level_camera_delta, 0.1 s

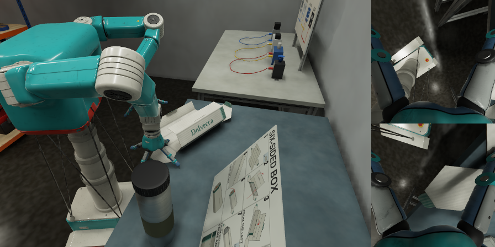R -136 637 607, -4 100 -6, 90 1 -44, 126, tips 0 -105 99, 105 0 99, 0 104 100, -104 0 100. L -204 612 905, 16 98 12, 95 -19 23, 126, tips 0 105 99, 104 0 100, 0 -104 100, -104 0 100. Base. Camera 1430, -1 60 80, 100 2 0

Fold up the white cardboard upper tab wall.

R499502499498500501500t500499499i501500498m500501498r498500498 L507533485499500498500t500500500i501500499m500499499r498500498 B500500500
